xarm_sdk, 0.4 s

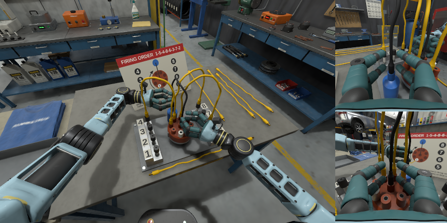R 461 -76 164, 59 81 0, 81 -59 0, 22, tips 19 -19 131, 19 19 131, -19 18 131, -19 -19 131. L 579 -10 164, -10 -99 -2, -99 10 0, 21, tips 19 19 131, 19 -19 131, -19 -19 131, -19 19 131. Base. Head 0 49. Camera 132 -1 591, 66 0 -75, 0 -100 0
right.set_servo_cartesian([460.5, -76.3, 164.4, 126.2, -89.8, 107.8])
right.set_gripper_position(164)
right.move_thumb(18.8, -18.8, 131.1)
right.move_index(18.6, 18.9, 130.8)
right.move_middle(-18.6, 18.5, 131.0)
right.move_ring(-18.6, -19.1, 130.9)
left.set_servo_cartesian([579.3, -10.3, 164.3, 175.1, -88.8, -91.1])
left.set_gripper_position(163)
left.move_thumb(18.5, 18.6, 131.0)
left.move_index(18.6, -19.1, 130.8)
left.move_middle(-18.6, -18.9, 130.9)
left.move_ring(-18.6, 19.1, 130.9)
base.move(0.0, 0.0, 0.0)
head.move(-0.1, 48.7)

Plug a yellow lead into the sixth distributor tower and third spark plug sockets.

right.set_servo_cartesian([425.2, -141.4, 189.3, 181.9, -87.0, 55.3])
right.set_gripper_position(167)
right.move_thumb(18.8, -19.1, 131.5)
right.move_index(18.6, 19.5, 131.1)
right.move_middle(-18.6, 18.2, 131.1)
right.move_ring(-18.6, -18.9, 130.9)
left.set_servo_cartesian([589.6, 73.1, 190.0, 182.9, -86.0, -98.3])
left.set_gripper_position(164)
left.move_thumb(19.0, 19.3, 131.1)
left.move_index(18.6, -19.5, 130.8)
left.move_middle(-18.6, -19.4, 131.3)
left.move_ring(-18.6, 18.7, 130.8)
base.move(0.0, 0.1, 0.0)
